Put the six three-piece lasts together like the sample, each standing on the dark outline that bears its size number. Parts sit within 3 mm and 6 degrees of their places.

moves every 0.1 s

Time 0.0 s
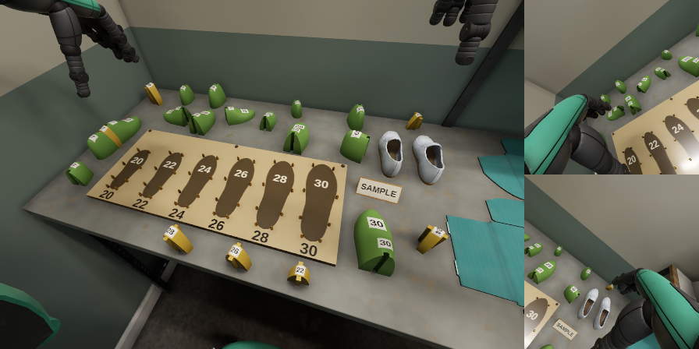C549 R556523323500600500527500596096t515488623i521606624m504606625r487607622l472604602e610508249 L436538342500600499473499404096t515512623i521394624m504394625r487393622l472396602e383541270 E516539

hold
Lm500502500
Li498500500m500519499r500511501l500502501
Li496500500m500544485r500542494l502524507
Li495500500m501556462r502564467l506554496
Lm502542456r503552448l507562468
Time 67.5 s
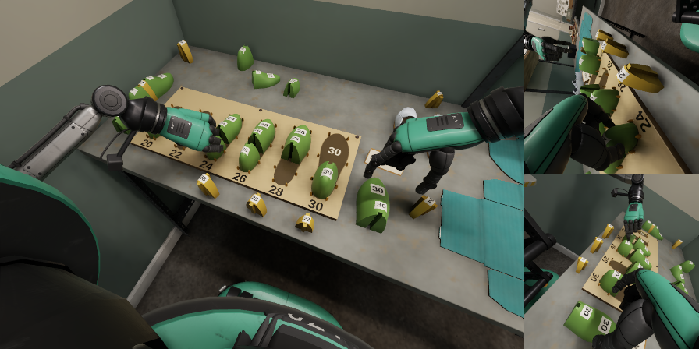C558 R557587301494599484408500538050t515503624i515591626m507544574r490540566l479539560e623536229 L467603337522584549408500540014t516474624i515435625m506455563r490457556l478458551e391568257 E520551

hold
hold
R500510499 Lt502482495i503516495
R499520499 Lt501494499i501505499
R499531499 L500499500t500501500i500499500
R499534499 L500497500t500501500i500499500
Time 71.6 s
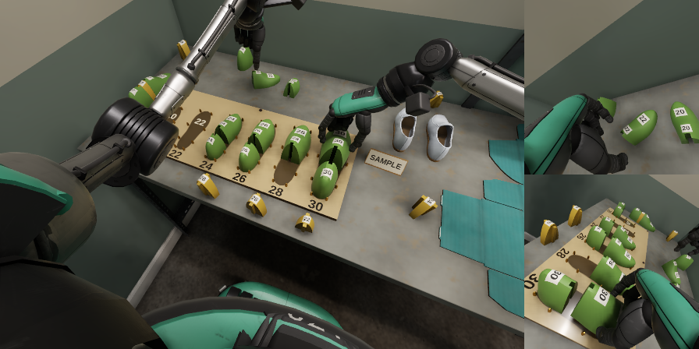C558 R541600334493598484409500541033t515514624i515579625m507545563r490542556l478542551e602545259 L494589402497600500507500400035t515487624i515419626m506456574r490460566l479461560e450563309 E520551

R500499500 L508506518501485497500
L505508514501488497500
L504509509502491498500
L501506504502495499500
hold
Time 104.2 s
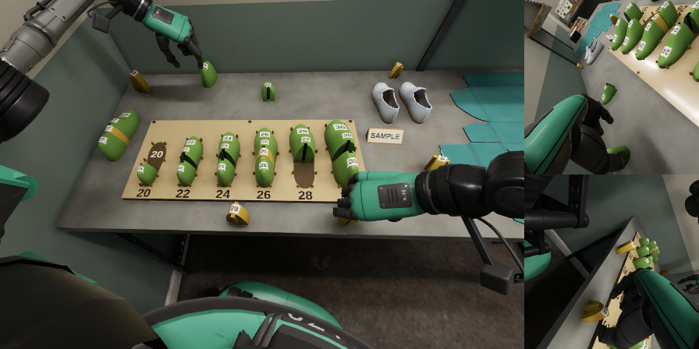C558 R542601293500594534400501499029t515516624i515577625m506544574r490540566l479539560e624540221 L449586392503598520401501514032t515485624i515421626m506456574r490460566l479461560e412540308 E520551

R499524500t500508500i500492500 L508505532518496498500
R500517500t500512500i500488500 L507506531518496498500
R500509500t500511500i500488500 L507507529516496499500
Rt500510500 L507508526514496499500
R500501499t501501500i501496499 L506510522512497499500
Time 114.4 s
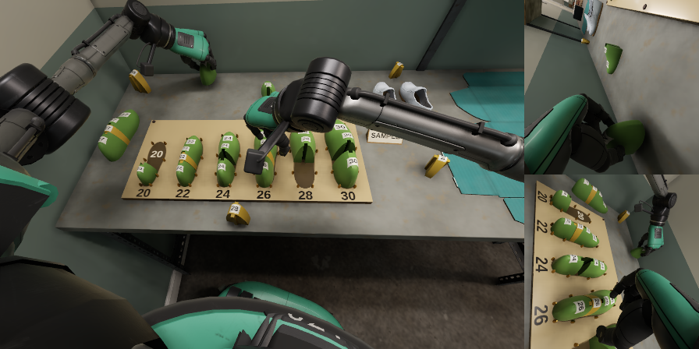C558 R505588325516597516430499572031t515515624i515579626m507543574r490540566l478540559e590549267 L453601412503586551400500505017t515476624i515433625m506456565r490459558l479459553e421549310 E520551

R546500499497521502500e526498481 L502464498t502477493m500500497r500499498l500499498
R546499499497521502500l500499501e524499481 L509458494
R546500499497520502500e523500480 L519458489
R546501500498520502500e522500479 L532466482m500499499r499499499
R546500500499520503500e521499479 L542477477
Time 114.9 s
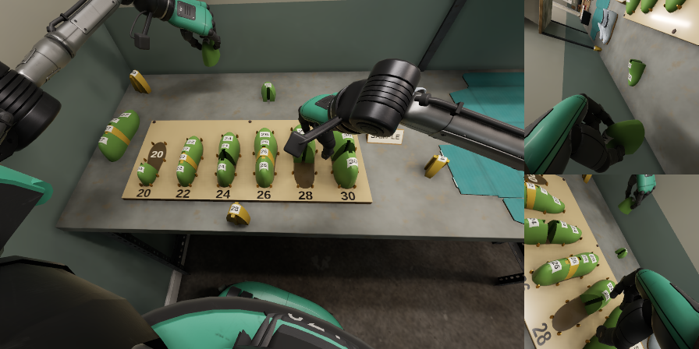C558 R528589325515599507460500592031t515515624i515579626m507543574r490540566l478539560e603549257 L463583407502586551400500505017t515476624i515433625m506455563r490458556l478459551e413544308 E520551

R546500499499521503500 L548490472e489499494
R546500500499521503500 L549496471
R546499500499521503500 L549498468
R547500499498520503500 L546500464
R549500499499520503500 L542500460500499500500
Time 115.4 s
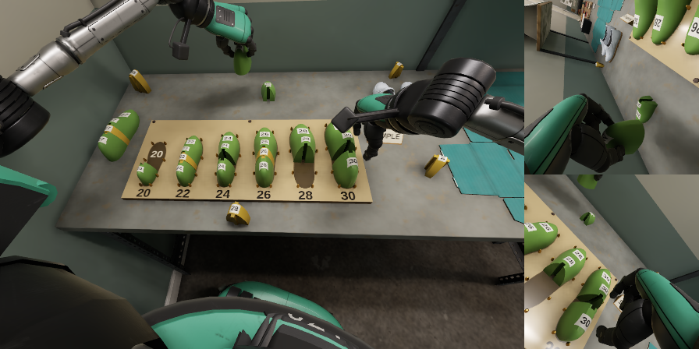C558 R551588324510600500494500600031t515515624i515579626m507543574r490540566l478539560e612548245 L486581390502586551400500505017t515476624i515433625m506455562r489458556l478459551e410544305 E520551

R549499499500520503500 L538499456
R550500499500521503500 L534499453500500499500
R551499499500521503500e513492478 L531499451
R553500499500520503500e512491478 L528501449e493498495
R554500499501520503500e510492478 L527500448
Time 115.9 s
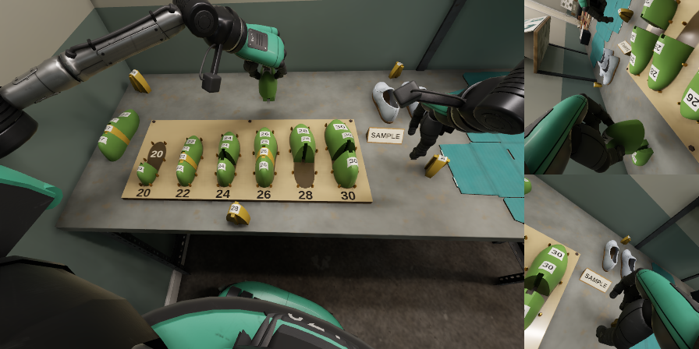C558 R577588324504600498529501596031t515515624i515579626m507543574r490540566l478539560e619545234 L502581366502586551400500504017t515476624i515433625m506455562r489458556l478459551e406545302 E520551

R551502499501518502500e508495480 L524499448500500500500
R545506499501516502500e506496483 L522500446
R535510499501512502500 L521500446
R525512499501509501500 L521500446
R512509499500505500500 L521501446
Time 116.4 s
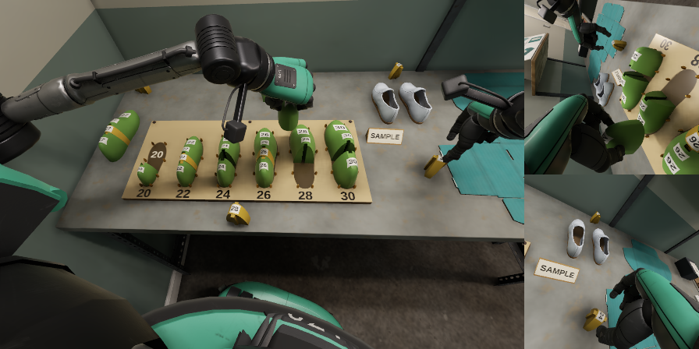C558 R595593323500600499550500587031t515515624i515579626m507543574r490540566l478539560e622544226 L513581340502586551400500504017t515476624i515433625m506455562r489458556l478459551e406547302 E520551

R504504500 L520502446
L519509449
L517516454
L512525468
L506529483
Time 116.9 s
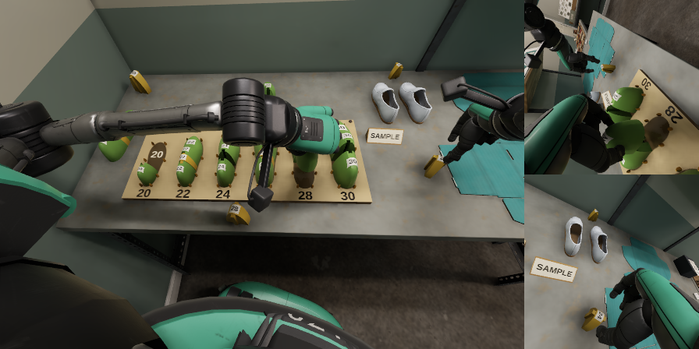C558 R595593323500600499551501586031t515515624i515579626m507543574r490540566l478539560e621544226 L521589318502586551400500504017t515476624i515433625m506455562r489458556l478459551e412555303 E520551

L502529494
L500523498
L500512500
L500505500
L500500500
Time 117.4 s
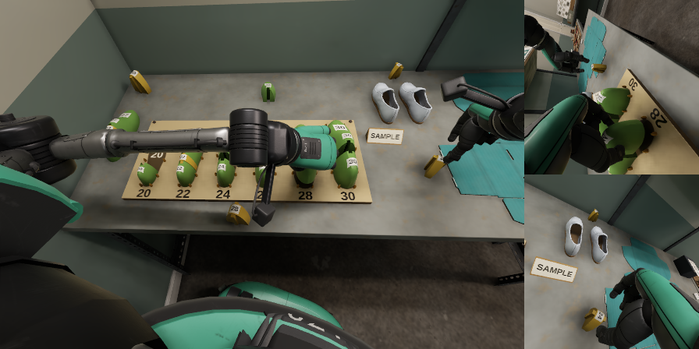C558 R595593323500600499551500586031t515515624i515579626m507543574r490540566l478539560e622544226 L521597317502586551400500504017t515476624i515433625m506455562r489458556l478459551e412559300 E520551

hold
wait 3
L499501499
L498502498
L498503498
L499504499501500501500t501478493r500499500l500499500
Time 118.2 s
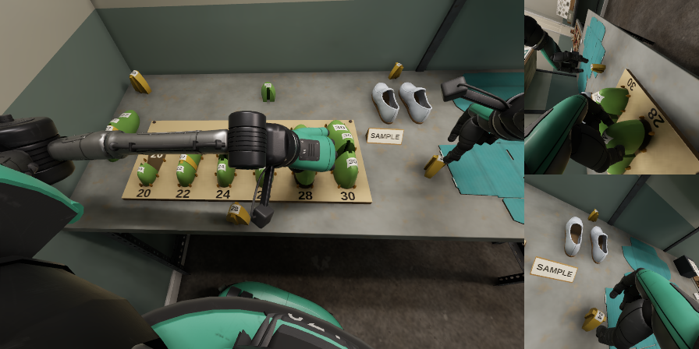C558 R595593323500600499551501586031t515515624i515579626m507543574r490540566l478539560e622544226 L521597317502586551400500504017t515476624i515433625m506455562r489458556l478459551e412559300 E520551

L500505500
L500505500
L500505500
L499505500
L500506499
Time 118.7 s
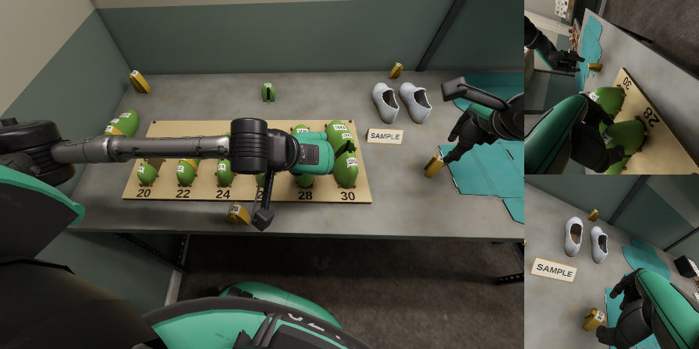C558 R595593323500600499551501586031t515515624i515579626m507543574r490540566l478539560e622544226 L521600317502586552400499504017t515475624i515433625m506455562r490457556l478458551e412560299 E520551

L500505499
L500503499
hold
hold
R500509499 Lt501489497i502511497
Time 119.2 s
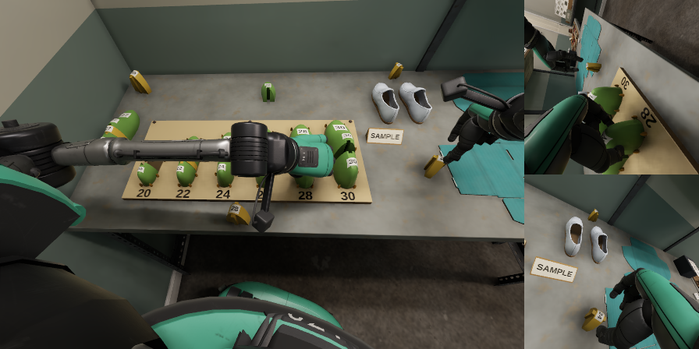C558 R595593323500600499551500586031t515515624i515579626m507543574r490540566l478539560e622544226 L521601317502586552400500504017t515476624i515433625m506455562r490457556l478458551e412561299 E520551

R500518497 Lt501500500i501500500
R500525497 Lt500501500i500499500
R500524499t500503500i500497500 L500498500t500501500i500499500
R500521500t500508500i500491500 L500490500t500502500i500498500
R499516500501501500500t500512500i500487500 L500481501t500502500i500498500
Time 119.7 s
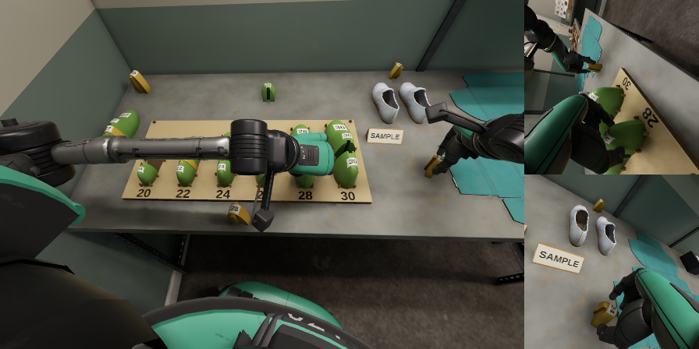C558 R595605322500600499551501586023t515520624i515573626m507543574r490540566l478539560e621548225 L521599317502586552400499504021t515478624i515430625m506455562r490457556l478458551e412560299 E520551

R499509500t500511500i500487500 L497473502499497500500t500506500i500493500m500501504r500502503l501502502
Rt500510500i500493500 L494471505498493500500t501502500i500497500m500501506r500503504l500501503e500488508
Rt501502499i501495498 L486477511497488499500t501507500i500492500m500500506r500502507l501502505
Rt501509497i502488496m500500498r500500498l501501498 L479486517497483499500i500494500m500500506l500501503
Rt502515495i503481494m500500497r500500497 L475494519496480499500m500500506r500500504l501502504
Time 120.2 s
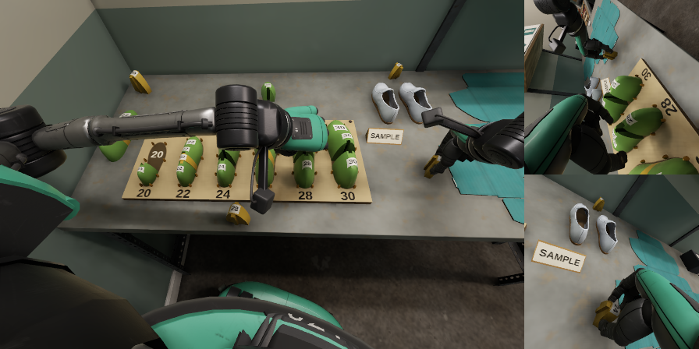C558 R595606323501600500551500586016t515524624i515567625m507543573r490540565l479539559e620549225 L514589322493588548401500486032t515486624i515420625m506456570r490460563l478460556e410556301 E520551

Rt502518495i503481494m500500497l501501497 L474496520496479499500
Rt502518495m500500497r500500497l501500497 L475498520496479499500r500500502l501501503
Rm500500497r500500497 L475498520497480499500r500500502
Rm500500497l500500498 L476499519497480499500
R500499500m500500497r500500497l500500498 L477499518497480498500l500499501
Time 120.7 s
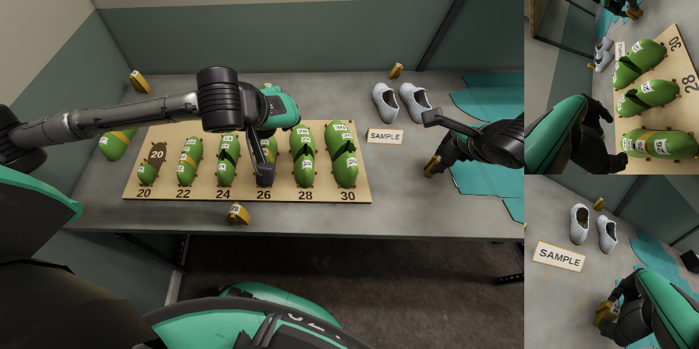C558 R595606323501600500551500586015t515525624i516567625m507543568r490540561l479540555e620549225 L501588331480591537412500452034t515487624i515419625m506456574r490460566l479462559e405553298 E520551

R500493500 L478500518496479498500
R500484500500499500500m500500497r500501497l500501498 L477499518497479498500
R500473500500498500500 L477499517497479498500
R499467499500496500500 L478499517498480497500
R493461500500491500500m500501498r500501498l500501498 L478500517497480497500
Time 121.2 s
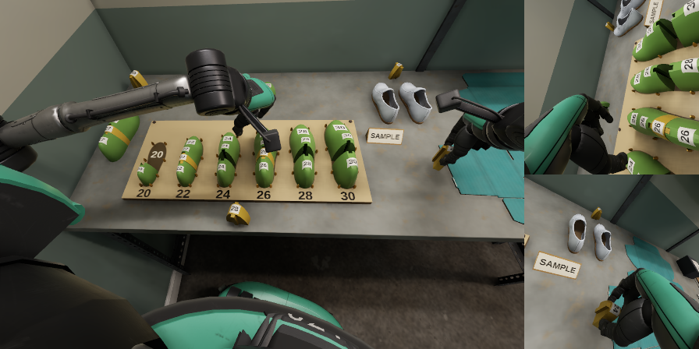C558 R595595322501600500548500588015t515525624i516567625m507543565r490541558l478541553e621546224 L490588340474594523434501425034t515487624i515419625m506456574r490460566l479461560e403552297 E520551

R484460500500485500500e504485501 L478500517498480497500e496495500
R472467501500482500500e502488506 L478499516498480497500
R463477501500481500500m500501499r499501499 L478499517498480497500
R457487501500480500500 L478499516498479496500
R457493501500480500500 L478500516499479496500
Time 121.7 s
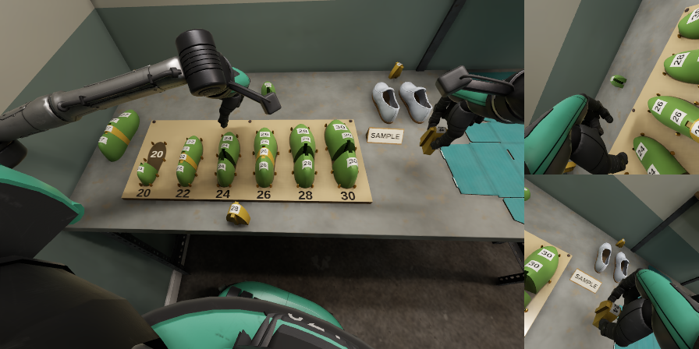C558 R578583323501600500518500598016t515525624i516567625m507545563r490542556l478542551e622542227 L479588347474596510465500406034t515487624i515419625m506456574r490460566l479461560e401550296 E520551

R457498501500480500500 L478499516499480496500
R458499501500480500500 L478499516499480497500
R459500501500480500500 L478499516500480497500
R460500501500480500500e493502517 L479500516500480496500
R460500500500480501500 L478499516500479496500
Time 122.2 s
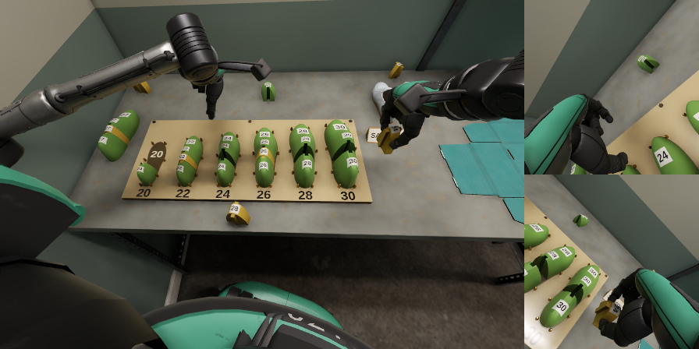C558 R558582324501600500484500599016t515525624i516567625m507545563r490542556l478542551e618544236 L468588355479598500499500400034t515487624i515419625m506456574r490460566l479461560e400550296 E520551

R461500500500481501500 L477499516500479496500
R461499501500481501500 L477499516501480496500
R462499501500480500500 L477500516501480496500
R461499501500480500500 L477500516502480497500
R462500501500480500500 L477500515502480497500
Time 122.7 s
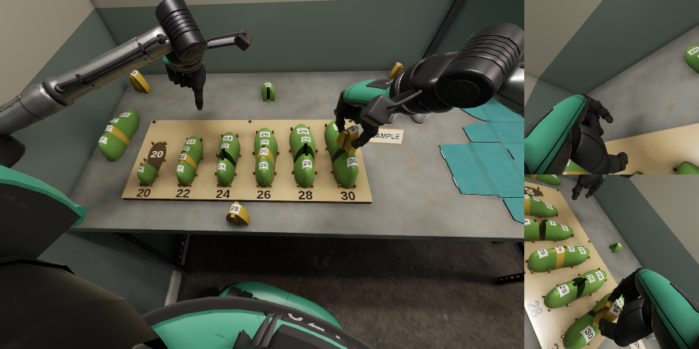C558 R538582324501600500452500587016t515525624i516567625m507545563r490542556l478542551e613546246 L457588363486599495534501406034t515487624i515419625m506456574r490460566l479461560e401550296 E520551

R462500500500480501500 L477499515502480497500
R462499500500480501500e484500521 L476499516502479496500
R461499501500481500500e482499523 L476500516502479497500
R461499501501481500500e480500523 L476500517502480497500
R460500501501480500500e478502523 L476500517503480497500
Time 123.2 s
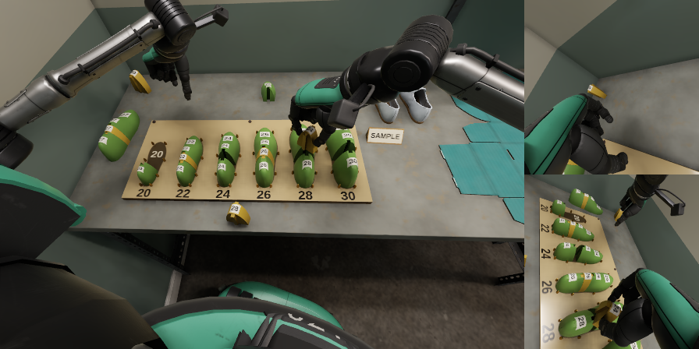C558 R519582325501600501425500566016t515525624i516567625m507545563r490542556l478542551e604546257 L445588371494600495565500424034t515487624i515419625m506456574r490460566l479461560e402551297 E520551

R460499501500480501500 L474499518503480497500e504498504
R460499501500480500500 L473499517503480498500e504498505
R459499500500481500500 L473499518504480498500e506499506
R457500500500481500500 L473500518504479498500e508502506
R456499501500481501500 L471498520504480498500e509500507
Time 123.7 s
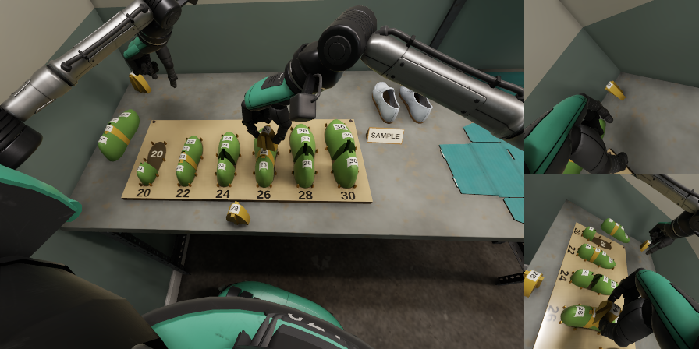C558 R498582325501600500407501537016t515525624i516567625m507545563r490542556l478542551e589546269 L432588381499600499587500451034t515487624i515419625m506456574r490460566l479461560e405551299 E520551

R456500501501481501500 L466500523503484499500e508498507
R458502501501482501500 L461500527502489500500e507496507
R462504501501484500500t503518496r500501500 L456500530501494500500e506493508
R467507501500487500500 L454500532
R476510500500490500500e476498507 L457502530
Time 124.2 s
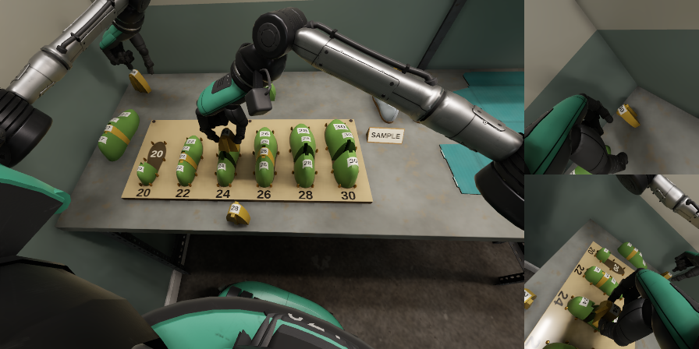C558 R479584326500600500400500510016t516525624i516567625m507545563r490543556l478542551e571546277 L412588395501600501593500464034t515487624i515419625m506456574r490460566l479461560e409548303 E520551

R485511500500493501500e486494505 L462504527
R494508500501496501500e495494502 L472508520
R498503500e498498501 L481511514
L491509507
R500499499500500500500 L496504503
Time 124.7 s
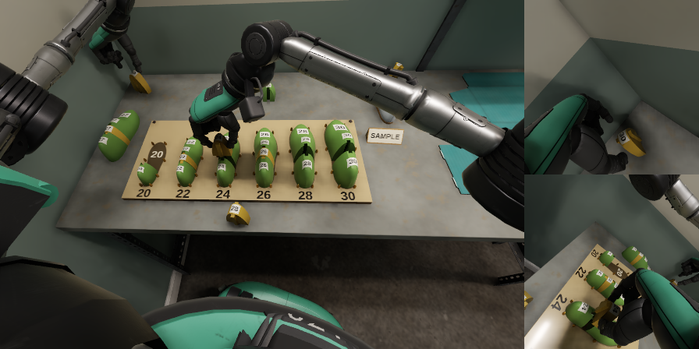C558 R476588326500600501400500505016t516525624i516567625m507545563r490543556l478542551e567545278 L401593403500600501593500464034t515487624i515419625m506456574r490460566l479461560e415546308 E520551

hold
hold
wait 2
R500500500
R500500501500499499500
R499501502e497493503
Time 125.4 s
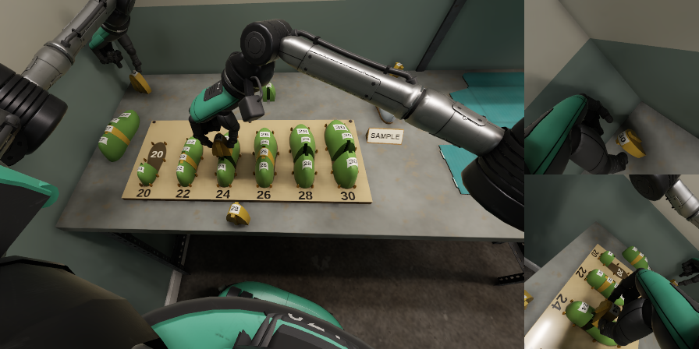C558 R476587326500600501400500504016t516525624i516567625m507545563r490543556l478542551e567545278 L401593403500600502593501464034t515487624i515419625m506456574r490460566l479461560e415546308 E520551

R499501502500499499500e497491503
R499502502500499499500e498491503
R499503501e499493502
R499505500e500495501
R500505500e501496501
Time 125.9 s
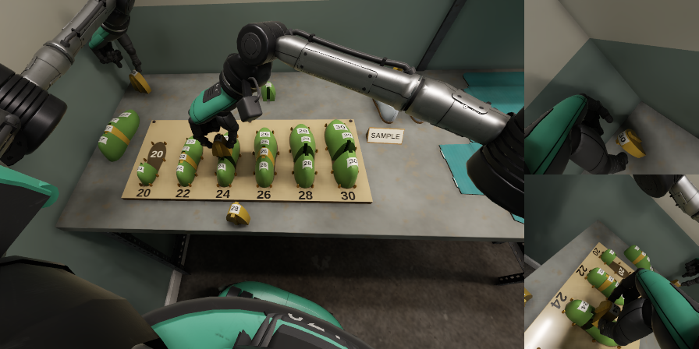C558 R476589327502600501400502503016t516525624i516567625m507545563r490543556l478542551e566541279 L401593403500600502593501464034t515487624i515419625m506456574r490460566l479461560e415546308 E520551

R500505500t501518495i502482495e501496500
R501506500
R500505500
R500507499
R500506500
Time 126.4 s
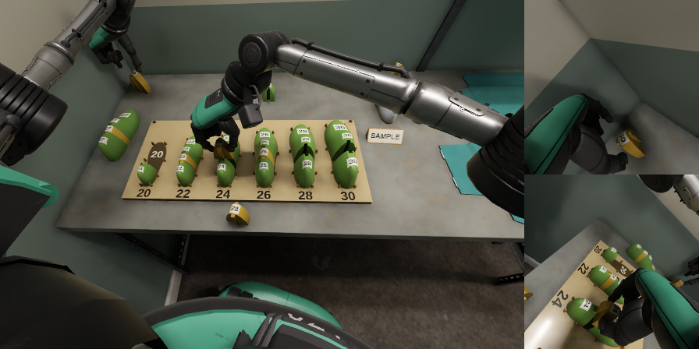C558 R476592327501600501400501503016t516525624i515567625m507545563r490543556l478542551e566541279 L401593403500600502593501464034t515487624i515419625m506456574r490460566l479461560e415546308 E520551

R500506500
R500505500
R500505499
R500505500
R500506500
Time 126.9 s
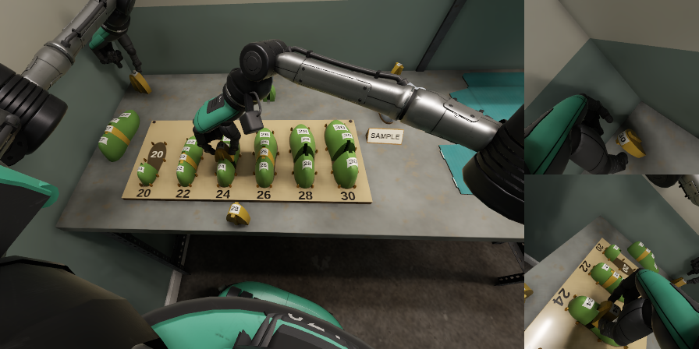C558 R476595327501600501400501503016t516525624i515567625m507545563r490543556l478542551e566542279 L401593403500600502593501464034t515487624i515419625m506456574r490460566l479461560e415546308 E520551

R500506500
R500506500
R500505500
R500505499501501500500t500518495
R500505500
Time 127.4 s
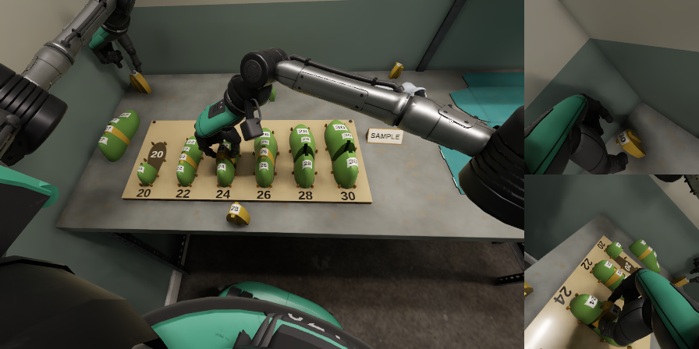C558 R476598327502600502400502503016t515525624i515567625m507545563r490543556l478542551e565544279 L401593403500600502593501464034t515487624i515419625m506456574r490460566l479461560e415546308 E520551

R500506500
R500506500
R500506499
R500506500
R500506500
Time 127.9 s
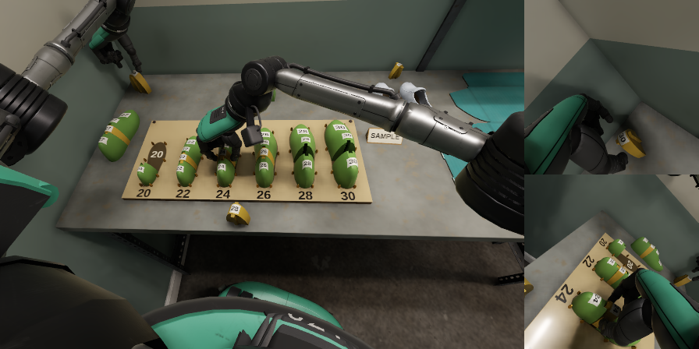C558 R476602327502600502400502503016t515525624i515567625m507545563r490543556l478542551e565545278 L401593403500600502593501464034t515487624i515419625m506456574r490460566l479461560e415546308 E520551

R500506500
R500505500
R500505500
hold
hold
R500500500
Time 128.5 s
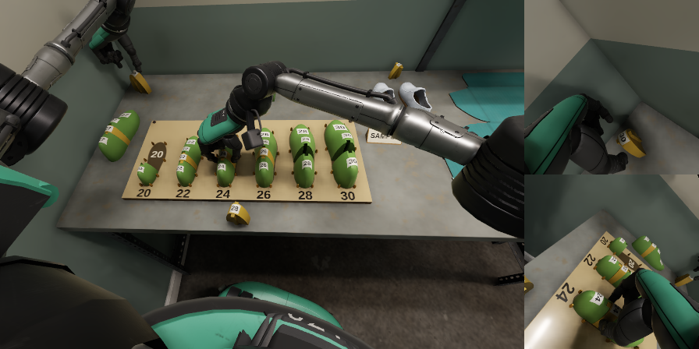C558 R475603327501600502400501503016t515525624i515567625m507545563r490543556l478542551e565547278 L401593403500600502593501464034t515487624i515419625m506456574r490460566l479461560e415546308 E520551

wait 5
Rt500509498i501491498
Rt500501500i500499500
Rt500499500i500501500
Rt500499500i500502500
Rt500498500i500502500
Rt500497500i500502500
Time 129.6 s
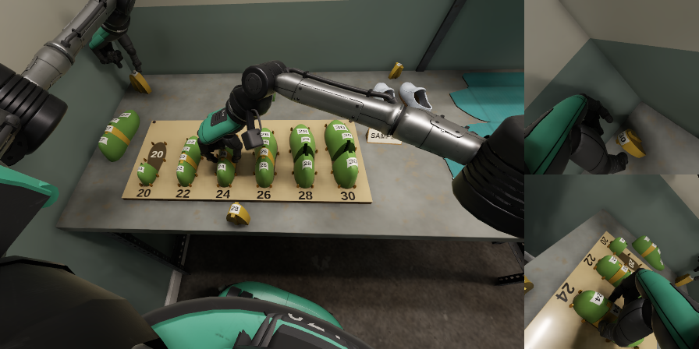C558 R476603327502600502400502503020t515523624i515569626m507545563r490543556l478542551e565546278 L401593403500600502593501464034t515487624i515419625m506456574r490460566l479461560e415546308 E520551

Rt500492500i500509500m500499504r500498504l500499501
Rt500494500i500507500m500498507r500499503l501498505
Rt500497500m500499508r500498507l500499504
Rm499500507l500499503
Rr500500504l500500502
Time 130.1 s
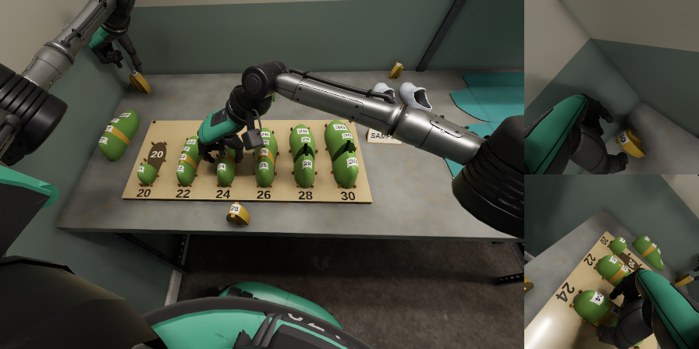C558 R476603327502600502400502503029t515517624i515577626m507544571r490541562l478540555e565546278 L401593403500600502593501464034t515487624i515419625m506456574r490460566l479461560e415546308 E520551

Rm500500503r500500502
R500499500r500500502l501500502
R500498500m500500501
R500493500r500500502l500500502
R500486499l500500502
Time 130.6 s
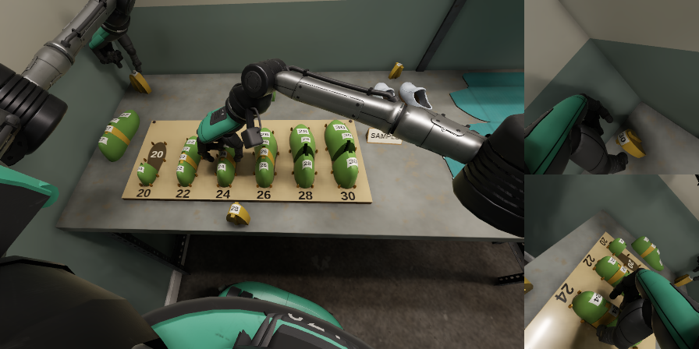C558 R475602327501600502400501503029t515517624i515577626m506544574r490541566l478540558e565546278 L401593403500600502593501464034t515487624i515419625m506456574r490460566l479461560e415546308 E520551

R501478498
R502471495499502500500
R505470484499503500500t500497500i500503500
R509476468499506500500
R513486455499507500500e538489491
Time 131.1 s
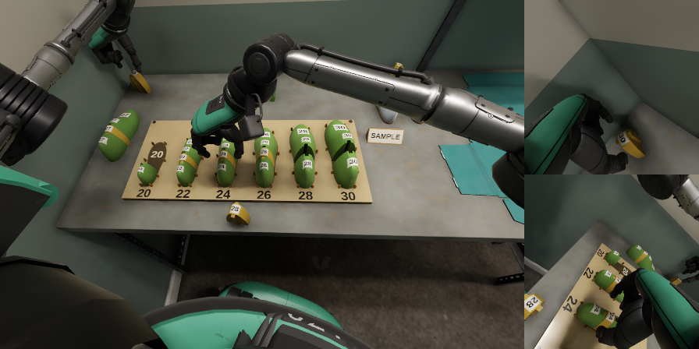C558 R478589319501600501400501509032t515515624i515580626m506544574r490541566l478540559e572541278 L401593403500600502593501464034t515487624i515419625m506456574r490460566l479461560e415546308 E520551

R515494449499508500500
R514500451499508501500
R512504455499507501500
R510508464499505500500
R507512474499504500500
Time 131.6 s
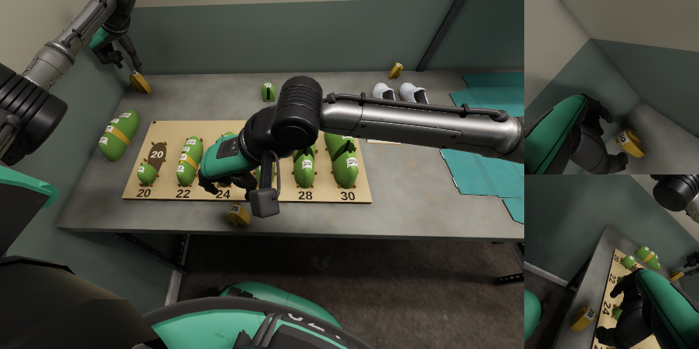C558 R484590297500600501402500521033t515514624i515580626m506544574r490541566l478540559e588539272 L401593403500600502593501464034t515487624i515419625m506456574r490460566l479461560e415546308 E520551

R504511485
R502506493
hold
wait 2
R499508500
R498517501
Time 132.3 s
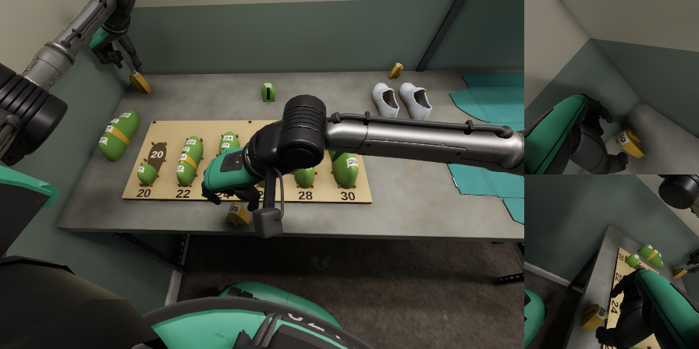C558 R484593295500600500402500522033t515514624i515580626m506544574r490541566l478540559e590541270 L401593403500600502593501464034t515487624i515419625m506456574r490460566l479461560e415546308 E520551

R498523500e496508500
R499523500t500504500i500497500
R500519500t500509500i500491500
R500514500t500513500i500488500
R500507500t500512500i500487500
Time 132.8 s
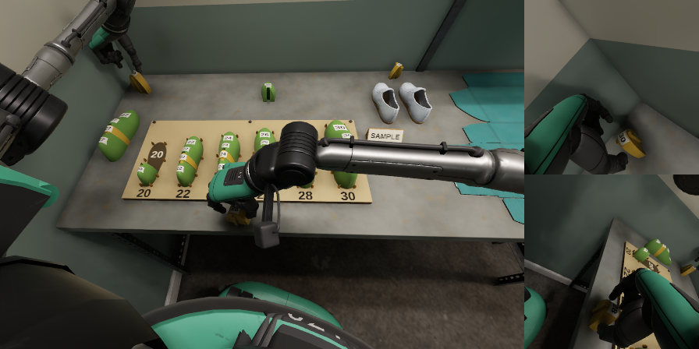C558 R484604295500600500402500522022t515522625i515573626m506544574r490541566l478540559e588545270 L401593403500600502593501464034t515487624i515419625m506456574r490460566l479461560e415546308 E520551

Rt500506500i500493500
Rt501503499i501494499
Rt501511497i502487496m500500498r500500497l501500498
Rt502518495i503481494m500500497
Rt502519495i503481494m500500497r500500497l501500497
Rt502520495i503480495m500500497r500500497
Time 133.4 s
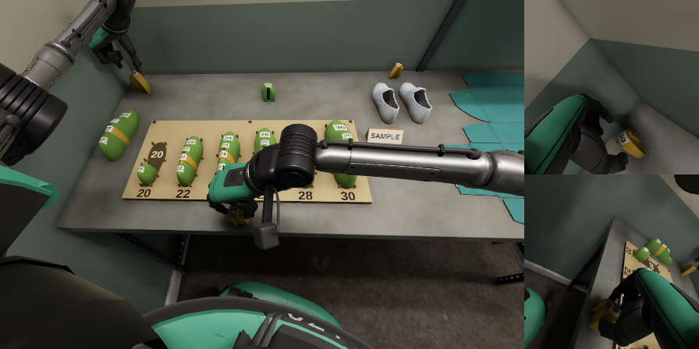C558 R484604295500600500402500522018t515524624i515569625m506544571r490541564l479540557e588546270 L401593403500600502593501464034t515487624i515419625m506456574r490460566l479461560e415546308 E520551

Rm500500497l501500498
Ri502480494m500500497r500500497l500500498
R501497500m500500497r500500497l500500498
R501490500
R501479500m500500497r500501497l500501498
